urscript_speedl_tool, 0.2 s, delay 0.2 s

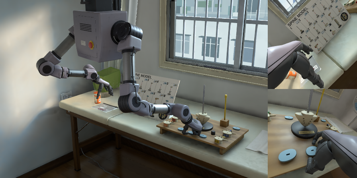R 323 814 1687, -10 95 31, 98 3 21, 29, tips 16 16 108, 24 77 109, 5 44 74, -11 40 66, -27 38 60. L -214 721 2129, 0 100 0, -79 0 -61, 96, tips 15 12 123, 26 -105 124, 5 -106 125, -16 -106 122, -40 -102 103. Base. Camera 866, 0 30 95, 100 1 0

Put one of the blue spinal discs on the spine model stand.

speedl(in_tool([0.000, 0.000, 0.000, 0.00, 0.00, 0.00]), a=5) # right
rq_move(204) # right
set_thumb([-0.004, 0.016, 0.004]) # right
set_index([-0.007, -0.011, 0.004]) # right
set_middle([0.000, 0.000, 0.000]) # right
set_ring([0.000, 0.000, 0.000]) # right
set_little([0.000, 0.000, 0.000]) # right
speedl(in_tool([0.000, 0.000, 0.000, 0.00, 0.00, 0.00]), a=5) # left
rq_move(0) # left
set_thumb([0.000, 0.000, 0.000]) # left
set_index([0.000, 0.000, 0.000]) # left
set_middle([0.000, 0.000, 0.000]) # left
set_ring([0.000, 0.000, 0.000]) # left
set_little([0.000, 0.000, 0.000]) # left
set_base([0.000, 0.000, 0.00])
